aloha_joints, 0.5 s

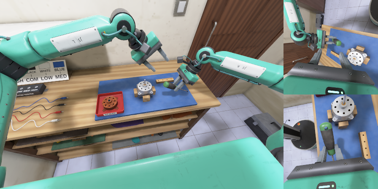R joints 81 69 -82 114 -73 73 -50, 506 -276 118, -2 46 -89, 100 3 0, 27. L joints 99 16 -82 101 -78 57 -94, 505 -159 286, 1 -66 -75, 0 75 -66, 60. Torso joints 562. Base. Head -10 50. Camera 131 -16 548, 63 -11 -77, -17 -98 0
[1.719, 0.285, -1.423, 1.764, -1.354, 1.000, -1.642, 0.54, 1.418, 1.207, -1.432, 1.998, -1.269, 1.270, -0.868, 0.24, 0.562, 0.000, 0.000, 0.000, -0.175, 0.871]

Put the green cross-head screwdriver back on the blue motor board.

[1.764, 0.362, -1.352, 1.782, -1.263, 1.086, -1.678, 0.54, 1.467, 1.054, -1.601, 2.044, -1.650, 1.457, -0.643, 0.00, 0.561, 0.000, 0.000, 0.000, -0.174, 0.871]
